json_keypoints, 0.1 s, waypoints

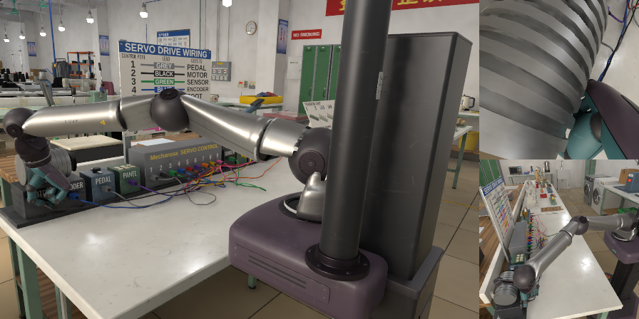R 692 282 41, 16 36 -92, -7 -93 -37, 0, tips 15 36 105, 18 57 108, 7 45 62, -10 43 56, -22 42 51. Base. Camera -226 572 403, 63 -74 -25, -76 -65 4
{"arm": {"points": [673.7, 239.4, 152.0, 693.2, 291.5, 45.2, 691.8, 272.8, 37.8], "thumb": [15.3, 35.8, 105.1], "index": [18.4, 57.2, 107.6], "middle": [6.8, 44.6, 62.5], "ring": [-9.9, 43.2, 55.7], "little": [-21.9, 42.1, 51.0]}, "base": [0.0, 0.0, 0.000]}

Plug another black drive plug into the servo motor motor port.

{"arm": {"points": [680.3, 237.2, 152.9, 699.7, 290.3, 46.6, 698.6, 270.9, 38.8], "thumb": [21.3, 55.3, 92.8], "index": [23.5, 36.0, 93.2], "middle": [6.8, 44.6, 62.4], "ring": [-10.0, 43.3, 55.3], "little": [-21.3, 41.4, 51.2]}, "base": [0.1, 0.0, 0.000]}
